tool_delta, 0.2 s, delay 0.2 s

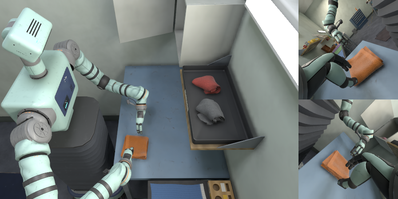R -126 970 412, 4 98 20, 19 -21 96, 40, tips 13 13 104, 17 65 105, 4 66 105. L -78 990 595, 1 98 -21, 0 21 98, 31, tips 13 -18 104, 18 -61 105, 3 -61 105. Base. Camera 1072, -2 77 63, 100 2 0

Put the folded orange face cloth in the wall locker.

R500500500500500500499t500500500i500500500m500500500 L520490527499502511499t500500500i501500500m500499500 B500500500
